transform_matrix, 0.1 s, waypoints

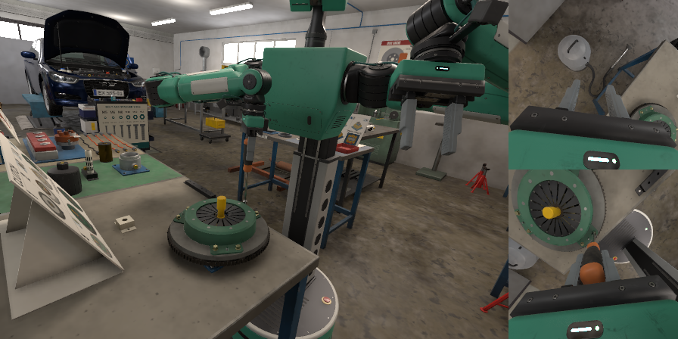R 386 18 238, 0 -1 -100, -65 -76 1, 29. L 502 456 384, 43 21 -88, 42 -91 0, 45. Base. Camera 948 489 445, -74 -59 -33, -64 76 9
right matrix: 0.761 -0.648 0.005 0.386 -0.648 -0.761 -0.011 0.018 0.011 0.005 -1.000 0.238; gripper: 0.029
left matrix: 0.795 0.424 0.433 0.502 0.370 -0.906 0.207 0.456 0.480 -0.004 -0.877 0.384; gripper: 0.045
base: 0.000 0.000 0.000

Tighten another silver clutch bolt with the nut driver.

right matrix: 0.560 -0.828 0.009 0.386 -0.828 -0.560 -0.012 0.018 0.015 -0.001 -1.000 0.240; gripper: 0.000
left matrix: 0.795 0.424 0.433 0.502 0.370 -0.906 0.207 0.456 0.480 -0.004 -0.877 0.383
base: 0.000 0.000 0.001
